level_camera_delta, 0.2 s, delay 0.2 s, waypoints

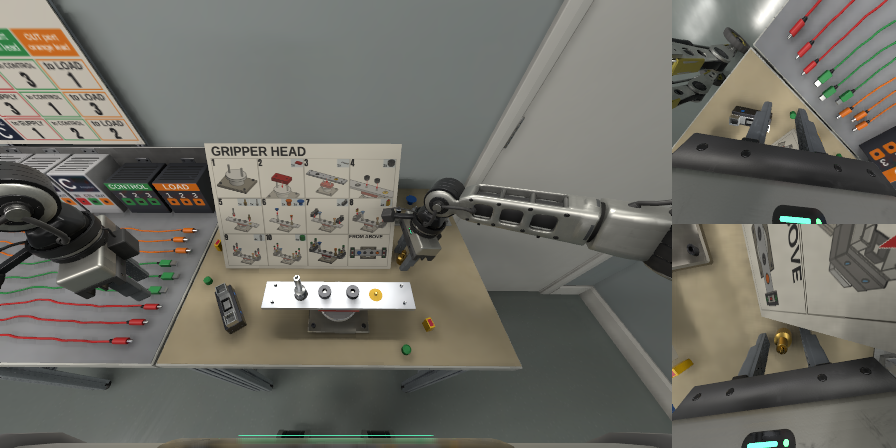R 171 492 316, -17 98 -1, -7 0 100, 43. L -350 371 183, 0 100 0, -54 0 84, 34. Base. Head 0 49. Camera 1360, 0 75 66, 100 0 0

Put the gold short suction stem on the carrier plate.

R500500500500501500457 L500501500500501500500 B500500500 E500496
